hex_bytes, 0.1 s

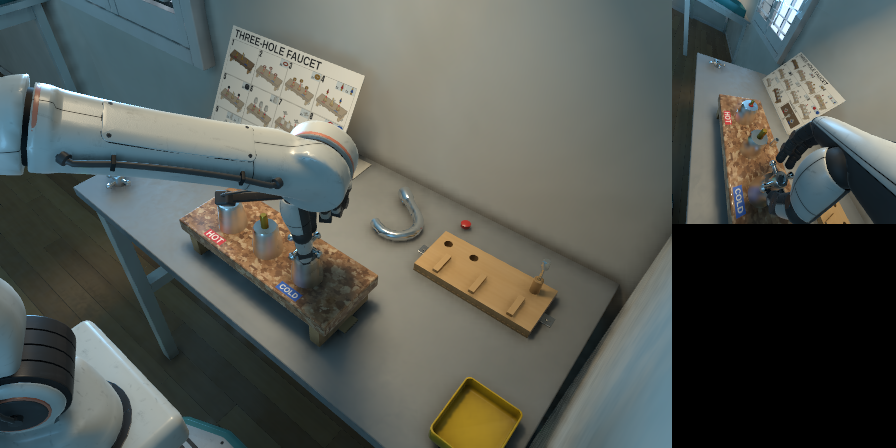R -57 602 580, 0 100 1, -7 -1 100, 49, tips 21 31 176, 34 102 178, 9 101 178, -14 57 92, -31 56 83. Base. Camera 777, 0 70 71, 100 1 0

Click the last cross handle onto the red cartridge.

80380077280280280EA25800800800800800800800800800800800800800800800800800800
